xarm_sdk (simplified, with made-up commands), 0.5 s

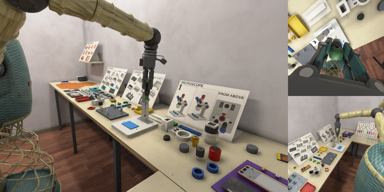R 797 -407 253, -3 7 -100, -53 -85 -5, 31. Base. Camera 461 -1110 393, 40 88 -25, 91 -41 2
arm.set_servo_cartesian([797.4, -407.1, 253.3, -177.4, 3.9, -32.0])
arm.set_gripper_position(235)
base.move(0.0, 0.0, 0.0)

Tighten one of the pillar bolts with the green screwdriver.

arm.set_servo_cartesian([834.2, -393.7, 223.7, -173.9, 3.2, -13.3])
arm.set_gripper_position(138)
base.move(-0.1, 0.0, 0.0)
